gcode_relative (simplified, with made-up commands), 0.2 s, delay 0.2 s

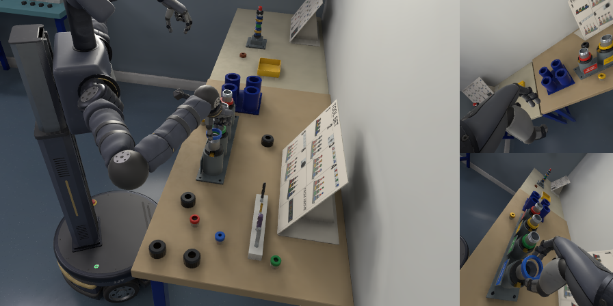R 415 -277 180, 0 0 -100, 65 76 0, 46, tips 15 15 124, 24 76 125, 6 76 125, -10 42 56, -22 42 51. L 419 300 303, 0 0 -100, -96 26 0, 46, tips 15 -16 124, 24 -77 125, 6 -78 125, -10 -40 66, -21 -39 59. Base. Camera 108 -1230 937, 28 71 -65, 95 -31 6

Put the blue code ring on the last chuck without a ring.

T1 G91 G1 X0.2 Y0.0 Z-21.4 A0.0 B0.0 C0.0 S31.2
T2 G91 G1 X0.0 Y0.0 Z0.0 A0.0 B0.0 C0.0 S46.6
